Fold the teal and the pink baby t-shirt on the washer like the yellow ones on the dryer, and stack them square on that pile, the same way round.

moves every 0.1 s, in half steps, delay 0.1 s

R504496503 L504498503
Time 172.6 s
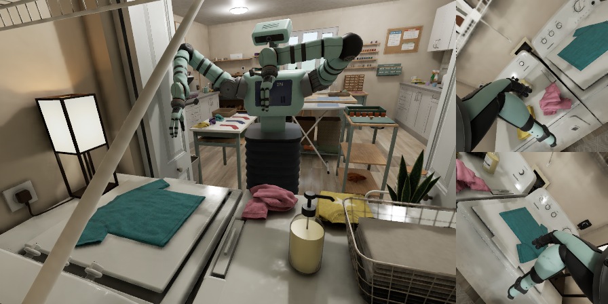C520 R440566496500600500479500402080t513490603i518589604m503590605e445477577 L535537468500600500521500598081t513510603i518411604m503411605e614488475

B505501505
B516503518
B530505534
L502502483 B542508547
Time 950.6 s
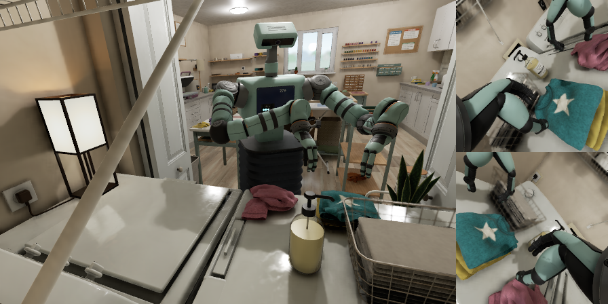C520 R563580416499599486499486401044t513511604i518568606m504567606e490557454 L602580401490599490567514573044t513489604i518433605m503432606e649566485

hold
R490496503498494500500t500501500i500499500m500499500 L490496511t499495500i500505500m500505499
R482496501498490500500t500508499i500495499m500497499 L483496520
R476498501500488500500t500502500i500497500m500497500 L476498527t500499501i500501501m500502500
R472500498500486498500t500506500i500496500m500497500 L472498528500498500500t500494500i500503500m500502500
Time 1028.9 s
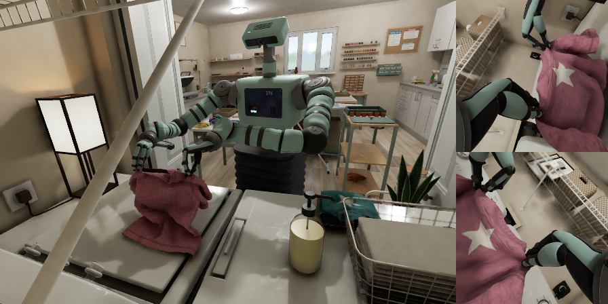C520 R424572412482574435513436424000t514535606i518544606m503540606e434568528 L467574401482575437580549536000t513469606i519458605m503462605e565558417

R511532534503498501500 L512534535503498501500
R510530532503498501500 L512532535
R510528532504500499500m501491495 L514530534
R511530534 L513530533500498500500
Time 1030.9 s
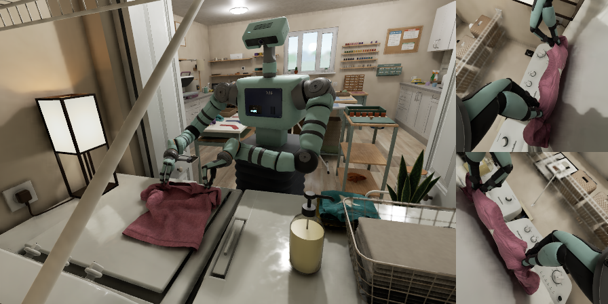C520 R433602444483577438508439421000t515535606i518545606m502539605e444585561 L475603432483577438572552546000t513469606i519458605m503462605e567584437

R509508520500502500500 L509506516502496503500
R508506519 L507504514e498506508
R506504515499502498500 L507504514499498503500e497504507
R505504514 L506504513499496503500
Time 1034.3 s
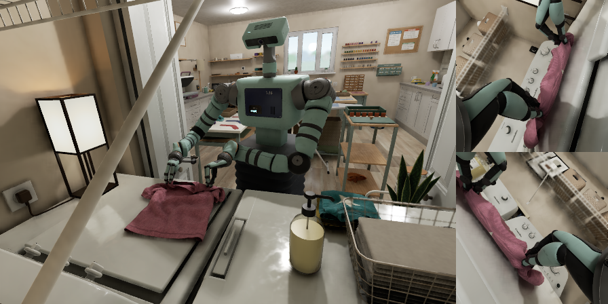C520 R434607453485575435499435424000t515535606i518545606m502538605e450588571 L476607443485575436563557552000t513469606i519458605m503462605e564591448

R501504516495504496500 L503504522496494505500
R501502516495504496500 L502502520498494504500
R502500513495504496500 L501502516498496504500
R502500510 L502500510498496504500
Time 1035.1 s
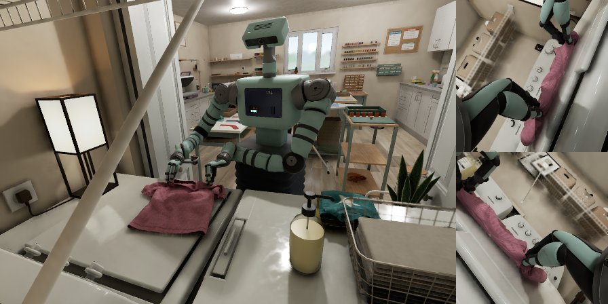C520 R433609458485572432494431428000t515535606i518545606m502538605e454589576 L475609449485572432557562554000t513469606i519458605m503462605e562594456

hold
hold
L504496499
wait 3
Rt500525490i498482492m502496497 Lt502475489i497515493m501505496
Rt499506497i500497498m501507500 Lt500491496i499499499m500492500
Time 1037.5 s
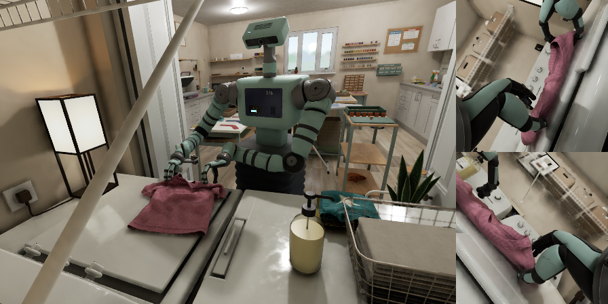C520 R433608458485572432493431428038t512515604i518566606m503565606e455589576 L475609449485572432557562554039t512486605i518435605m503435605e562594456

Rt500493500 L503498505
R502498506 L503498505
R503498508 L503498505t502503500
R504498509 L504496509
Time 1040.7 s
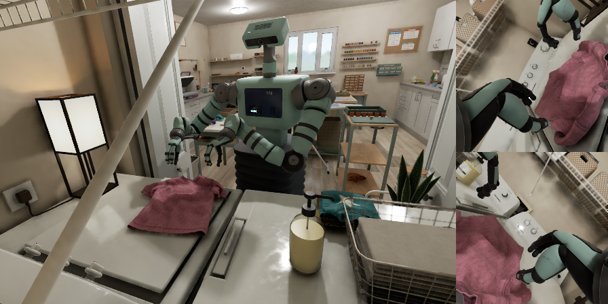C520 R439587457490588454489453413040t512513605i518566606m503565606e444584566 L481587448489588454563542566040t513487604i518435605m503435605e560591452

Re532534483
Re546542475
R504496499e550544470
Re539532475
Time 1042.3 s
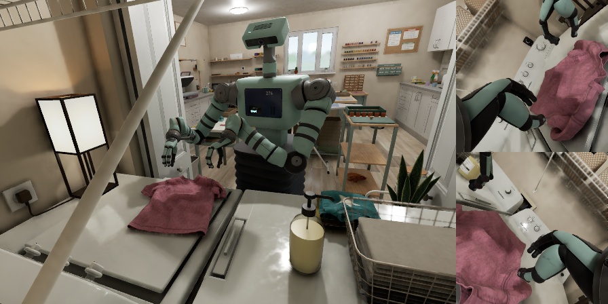C520 R435589456492591459491459409034t513516604i518563605m503563605e451591559 L483589447490591461565536567028t513480603i517440605m503438605e562591450

R478510496512496499500 L512510492513506498500
R477508494512496499500e481484484 L512510492513506498500
R477508494512496499500 L510512493512508496500
R477510494512496499500 L509512492513508498500
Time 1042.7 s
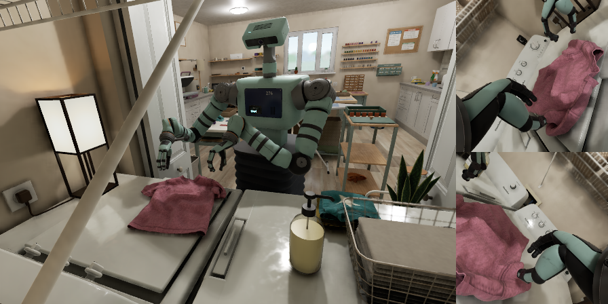C520 R430592455494594467493467406035t513515604i518563605m503563605e446587557 L484592445490595470570528566033t513483604i518438606m503438605e566592448

R477510494512496499500 L510510490513506498500
R477510494512496499500 L512510492513506498500
R478508496512496499500 L510510493512506496500
R481508496512498499500 L508508494512506496500e514492478
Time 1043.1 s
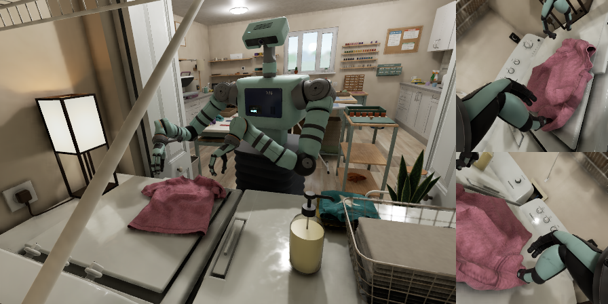C520 R424595454496597475496475403035t513515604i518563605m503563605e442583553 L486595444490598480574520565033t513483604i518438606m503438605e570592445

R482508495510498500500 L508506494512506499500e515488473
R482506495508496502500 L510506493510506500500e514492478
R485504496507496500500 L508506494509506499500e513496486
R488502496507498500500 L508506497508504497500
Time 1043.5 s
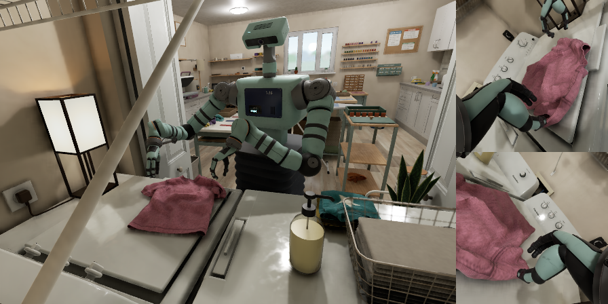C520 R419597453497598483499483401035t513515604i518563605m503563605e439580550 L487597442491599489577514563033t513483604i518438606m503438605e573590441

R490502500506500501500 L506504498506502498500
R496500501503500501500
L504498499
hold
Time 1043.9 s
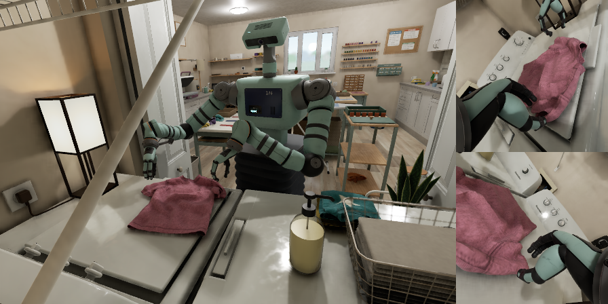C520 R417599453497599487500487401035t513515604i518563605m503563605e437579548 L488599442492599494578510561033t513483604i518438606m503438605e574590440

hold
R506504501 L503502501
R506510501 L501508502500502500500
R504514502 L501514502
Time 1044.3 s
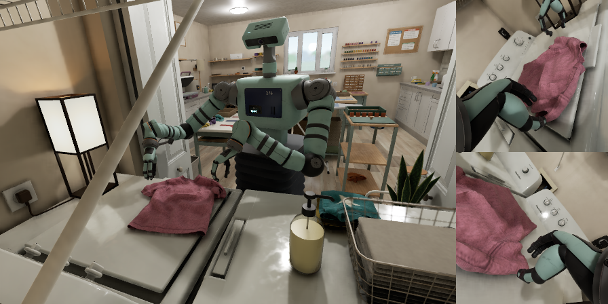C520 R417599453497599487500487401035t513515604i518563605m503563605e438579548 L488599442492599493578510561033t513483604i518438606m503438605e575590440

R505518504 L501518502
R508520504 L499520503
R507520503 L499520503501500502500
R505520504 L502520503
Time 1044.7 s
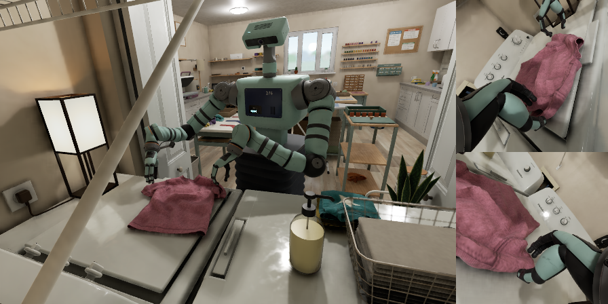C520 R418604453497599487500487401035t513515604i518563605m503563605e439581549 L487604442492599493579510561033t513483604i518438606m503438605e576590440

R505520504 L501518502
R505516504 L501514502
R504512502 L501510502
hold
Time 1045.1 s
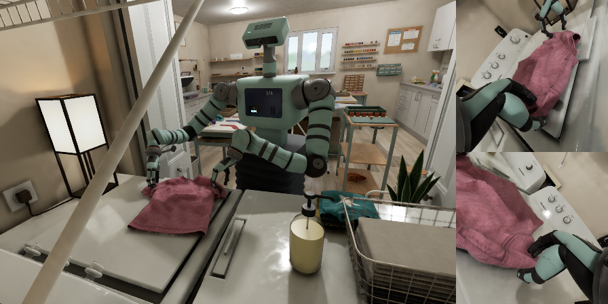C520 R418609454497599487500487401035t513515604i518563605m503563605e441583550 L487608443492599494579510561033t513483604i518438606m503438605e577591440

L503500501
hold
hold
Rt500503500i500498500m500497500 Lt500498501i500504500m500502501
Rt500505500i500496500m500495500 Lt500496501i500506500m500504501
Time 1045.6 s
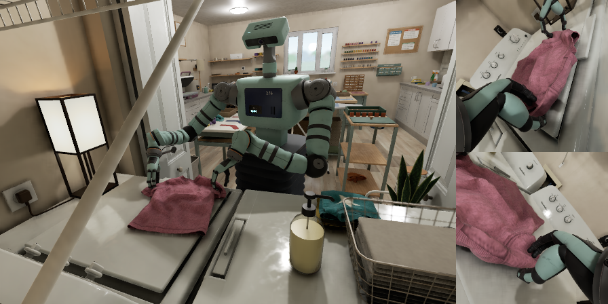C520 R418610454497599487500487401035t513515604i518563605m503563605e441583550 L487609443492599494579510561033t513483604i518438606m503438605e578591440

Ri500496500m500495500 Lt500496500i500506500m500505500
Rt500504500i500496500m500495500 Lt500494500i500506500m500506500
Rt500504500i500496500m500495500 Lt500495500i500506500m500506500
Rt500504500i500496500m500495500 Lt500495500i500506500m500506500
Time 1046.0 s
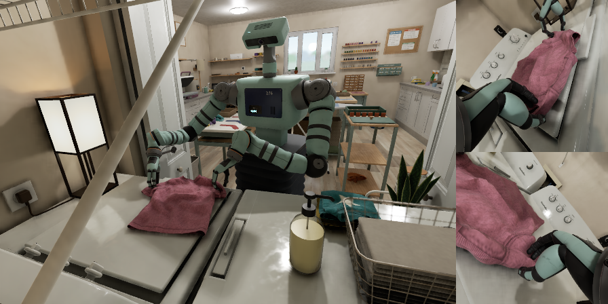C520 R418610454497599487500487401025t513520604i518559605m503557605e441583550 L487609443492599494579510561023t513479605i517445606m503443605e578591440

Rt500504500i500496500m500495500 Lt500495500i500507500m500506500
Rt500504500i500496500m500495500 Lt500495500i500507500m500506500
Rt500504500i500496500m500495500 Lt500495500i500507500m500506500
Rt500504500i500496500m500494500 Lt499495500i500507499m500506500
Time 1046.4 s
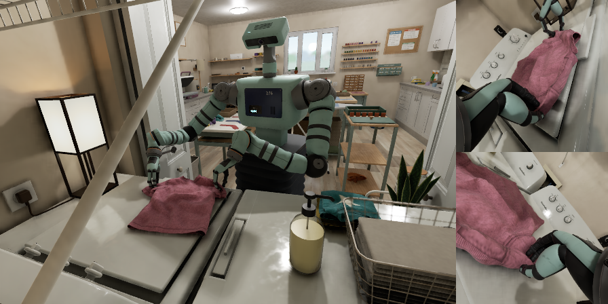C520 R418610454497599487500487401015t513524604i518554605m503551605e441583550 L487609443492599494579510561009t513473605i518452606m503450606e578591440

Rt500504500i500496500m500494500 Lt499494500i500508498m500506500
Rt500504500i500496500m500494500 Lt500494499m500506499
Rt500504500i500495500m500494500 Lt500493499m500507499
Rt500505500i500495500m500494499 Lt501492497i499506498m500503498
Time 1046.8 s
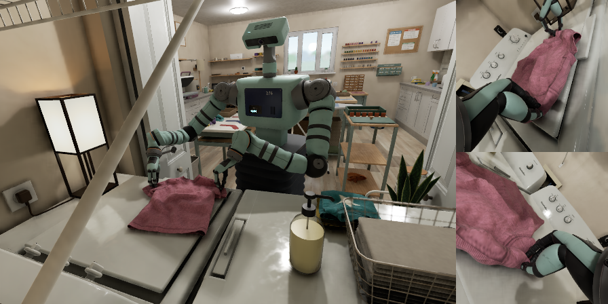C520 R418610454497599487500487401005t513529604i518549605m503544606e441583550 L487609443492599494579510561000t513470605i518458606m503456606e578591440

Rt500505500i500495500 Lt501483494i498511495m501506497
Rt500506500i500494500 Lt503474489i498517492m501508495
Rt500507499i500494499 Lt503472488i498518491m501509495
Rt500503499i500493498 Lt504473488
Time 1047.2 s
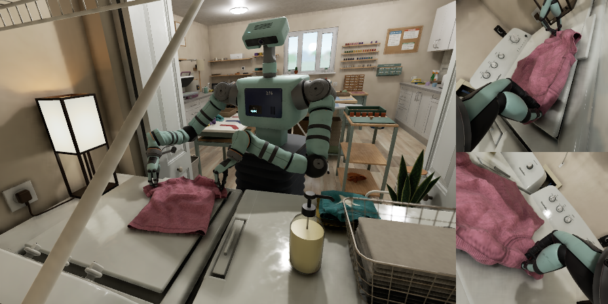C520 R418610454497599487500487401000t513531606i518545606m503541606e441583550 L487609443492599494579510561000t512469605i516458605m503458606e578591440

Rt500510497i499494498m501496498
Rt501519493i499489495m501493496
Rt502527489i498485493m501490495
Rt503529487i498483492m501489494
hold
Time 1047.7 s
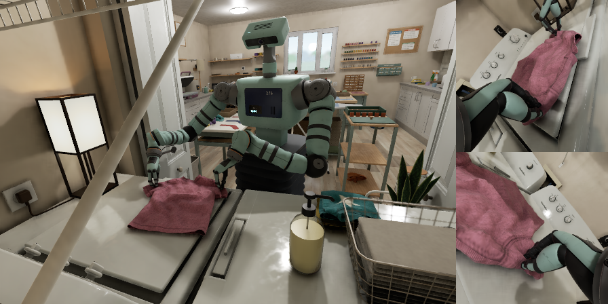C520 R418610454497599487500487401000t513531606i519543606m503542607e441583550 L487609443492599494579510561000t513469605i519458606m502458606e578591440

Ri498483492
hold
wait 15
R503492501497500499500 L503494501498502501500
R502488499496500501500 L504490499497502502500
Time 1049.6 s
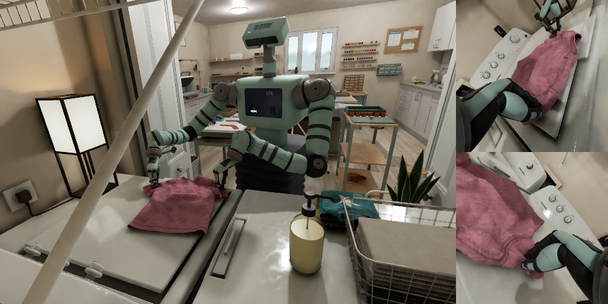C520 R418609454497599487500487401000t514531606i518543606m506542607e441583550 L487609443492599494579510561000t513469605i519458606m502458606e578591440

R501486497494500502500 L505486497495500503500
R501484497492500503500 L505484497494498502500
R499480496491500501500 L504482495494500502500
R498480494491500501500e505506497 L504482495493500505500
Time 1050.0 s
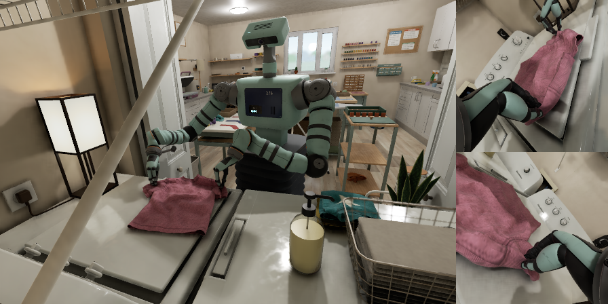C520 R418607453496598482500481402000t514531606i518543606m506542607e442583551 L487606442490599490579514560000t513469605i519458606m502458606e578591440

R498478494492500503500e505506494 L504480492492500503500e501492487
R499476491491500504500 L504478492492500503500
R498476490490500502500 L503476491491500504500
R496476491490500502500 L505476489491500504500
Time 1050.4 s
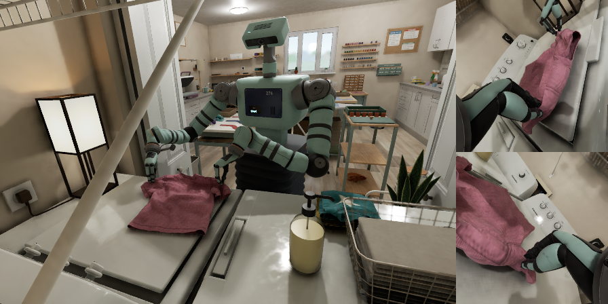C520 R417603451494597475500475403000t514532606i518544606m506542607e442584550 L488602440488598485578519559000t513469605i519458606m502459606e578590438

R498474490490500502500 L505476489492500503500
R498472487490500502500 L504476488493500505500
R497472485491500501500 L504474485495500503500
R497474485491500501500 L505474482494500502500
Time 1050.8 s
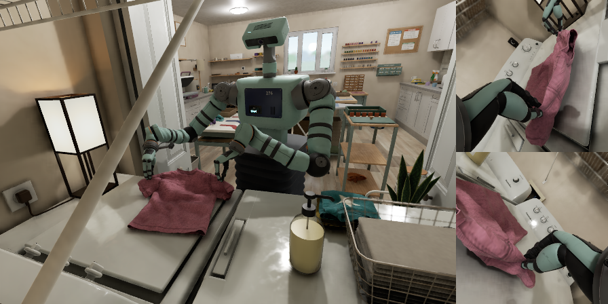C520 R415597448493594468501468405000t514532606i518544606m506542607e442584549 L488598437485597479578525558000t513469605i519458606m502459606e578589437

R497474485492500503500 L505474482494500502500
R494474485492500503500 L503474483495500503500
R496474483491500501500 L503476483495500503500
R496476483491500501500 L503478483494500502500
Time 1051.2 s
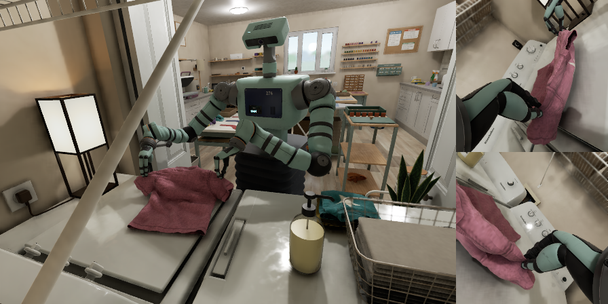C520 R414592444492592462501462408000t514532606i518544606m506542607e441583546 L488592433483595475577528557000t513469605i519458606m502459606e578587434

R496478483492500503500 L503478483494500502500e502484482
R497478485492500503500 L503478483495500503500
R498480487494500502500 L503480483495500503500
R498484487496500501500 L503482486
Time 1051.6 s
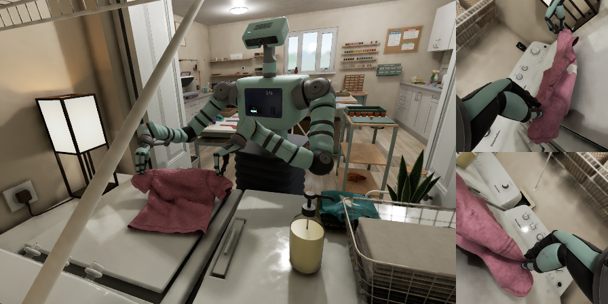C520 R412588440491590457502457410000t514532606i518544606m506542607e441582544 L488588429482594471577532556000t513469605i519458606m502459605e579584431

R499484488496500501500 L504484488497500502500
R499486491496500501500 L502486489
hold
R502494499
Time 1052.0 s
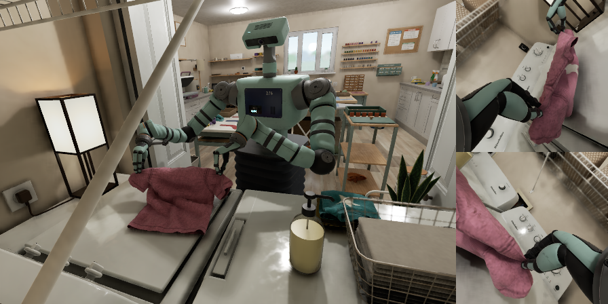C520 R411586438491588454502454411000t514532606i518544606m506542607e441582541 L488586426481593470576534555000t513469605i519458606m502459605e579583430

R503496501
hold
hold
hold
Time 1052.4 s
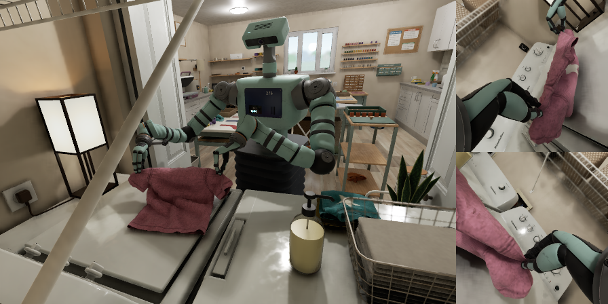C520 R411586438491588454502454411000t514532606i518544606m506542607e441582541 L488586426481593470576534555000t513469605i519458606m502459605e579582430

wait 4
R503500505498500501500 L505500504498500501500
R504504509 L506504508496500501500
R505506511497500502500 L505506511496500501500
R505506511 L506506513497500502500
R505508514496502501500 L507510514497500502500
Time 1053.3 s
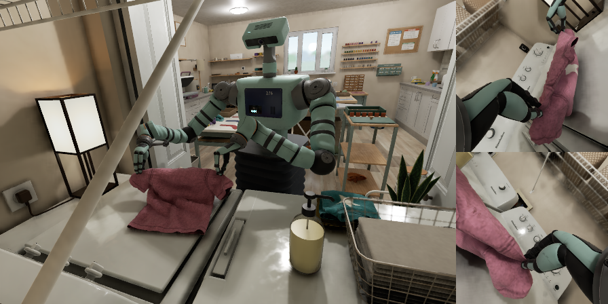C520 R412587439490588453502453412000t514532606i518544606m506542607e442583543 L488587427480593468576535554000t513469605i519458606m502459605e580583430

R503510515496502501500 L507512514494500502500
R504510517497500502500 L506512515494500502500
R504512517495500503500 L507512517495500503500
R505514518494500502500 L508514519495500503500
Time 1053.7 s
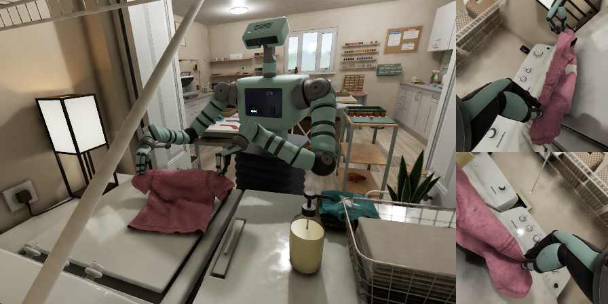C520 R412590442489586451502450413000t514532606i518544606m506542607e444585547 L489590430479591464576538553000t513469605i519458606m502459605e581585432

R505514518494500502500 L508516519494500502500
R506516520494500502500 L506516520494500502500
R506516520494500502500e520518515 L506516520492500503500
R506516520494500502500 L506518520493500505500
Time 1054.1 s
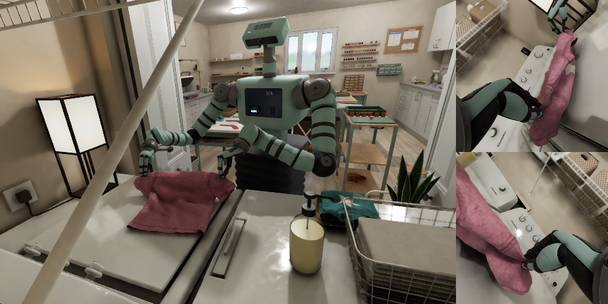C520 R413594446488584447503447415000t514532606i518544606m506542607e447588551 L490594434477589460575542551000t513469605i519458606m502459605e583588434

R505516521494500502500 L506516520495500503500
R505514521494500502500 L508516522494500502500e503504505
R506514520494500502500 L508516522492500503500
R505516518494500502500 L508516519492500503500
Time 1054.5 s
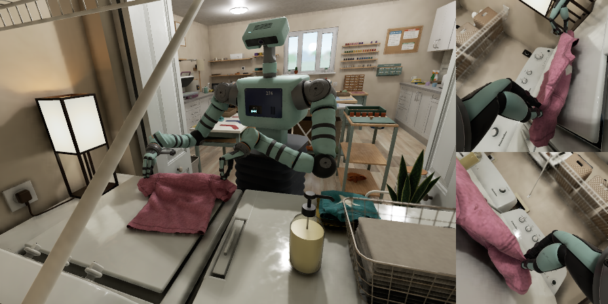C520 R413598450487581443503443418000t514532606i518543606m506542607e451592556 L491598438475586456574546549000t513469605i519458606m502459605e584590436

R505516518496500501500 L507516517495500503500
R504514517496500501500 L506516515495500503500
R505514514494500502500 L506514515494500502500
R504514512 L505514514494500502500
